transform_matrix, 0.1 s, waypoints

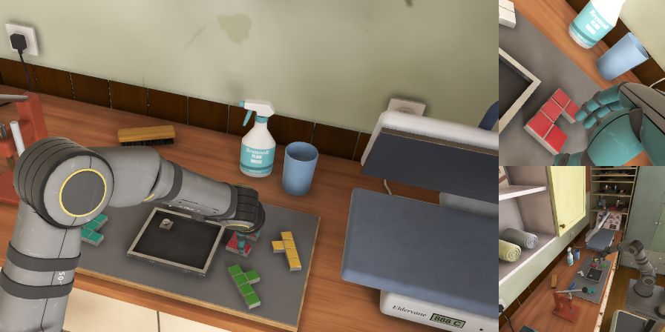R 512 -174 917, 0 0 -100, 99 -14 0, 43, tips 13 12 104, 18 67 105, 3 68 105. Base. Camera -159 -302 1656, 76 16 -62, 26 -96 8
matrix: 0.137 0.991 0.000 0.512 0.991 -0.137 0.003 -0.174 0.003 -0.001 -1.000 0.917; gripper: 0.043; thumb: 0.013 0.012 0.104; index: 0.018 0.067 0.105; middle: 0.003 0.068 0.105
base: 0.000 0.000 0.000

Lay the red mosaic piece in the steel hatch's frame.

matrix: 0.137 0.991 0.000 0.515 0.991 -0.137 0.002 -0.169 0.002 0.000 -1.000 0.899; gripper: 0.044; thumb: 0.013 0.011 0.104; index: 0.018 0.068 0.105
